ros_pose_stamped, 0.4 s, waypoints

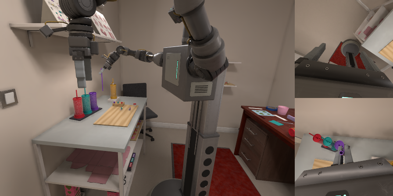R 586 -653 1202, 67 -1 -74, -2 -100 0, 7. L 547 320 1300, 0 0 -100, 0 -100 0, 110. Base. Camera 461 806 1380, -21 -93 -28, -98 22 2
right_pose: {position: {x: 0.5861, y: -0.6534, z: 1.2019}, orientation: {x: 0.934, y: -0.010, z: 0.358, w: 0.003}}
right_gripper: {position: 0.0071}
left_pose: {position: {x: 0.5474, y: 0.3200, z: 1.2996}, orientation: {x: 1.000, y: 0.000, z: -0.001, w: 0.000}}
left_gripper: {position: 0.1100}
base: {forward: 0.0000, left: 0.0000, turn_left: 0.000}

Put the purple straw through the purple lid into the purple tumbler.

right_pose: {position: {x: 0.6597, y: -0.6149, z: 1.2188}, orientation: {x: 0.934, y: -0.010, z: 0.357, w: 0.005}}
right_gripper: {position: 0.0061}
left_pose: {position: {x: 0.5479, y: 0.3203, z: 1.3004}, orientation: {x: 1.000, y: 0.000, z: -0.001, w: 0.000}}
base: {forward: -0.0001, left: 0.0000, turn_left: 0.000}
